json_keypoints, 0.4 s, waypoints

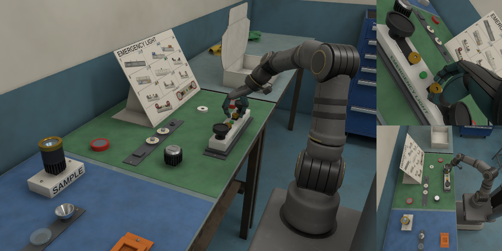R 369 -266 843, -1 0 -100, 96 28 -1, 28, tips 12 19 104, 21 59 105, 6 61 105. Base. Camera 59 757 1357, 38 -80 -47, -90 -44 1
{"arm": {"points": [370.2, -266.3, 962.8, 346.3, -273.3, 843.0, 392.5, -259.7, 842.6], "thumb": [12.3, 19.5, 104.1], "index": [20.6, 59.4, 104.9], "middle": [5.6, 61.1, 105.4]}, "base": [0.0, 0.0, 0.000]}

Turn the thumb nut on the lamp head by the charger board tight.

{"arm": {"points": [368.6, -267.1, 962.9, 365.7, -287.1, 843.0, 371.0, -248.3, 842.8], "thumb": [13.2, 25.9, 105.1], "index": [19.6, 53.0, 105.9], "middle": [5.6, 53.1, 105.4]}, "base": [-0.1, 0.0, 0.000]}
